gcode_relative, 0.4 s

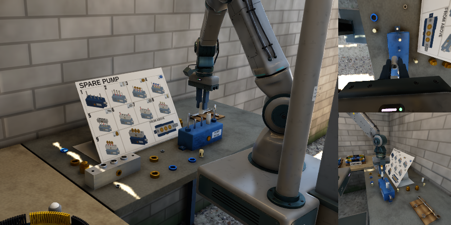R 459 -66 167, 0 -1 -100, 99 15 0, 17. Base. Camera -478 844 587, 74 -59 -33, -61 -79 4

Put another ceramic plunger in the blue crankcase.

G91 G1 X14.6 Y-18.0 Z6.8 A0.0 B0.0 C0.0 S12.2
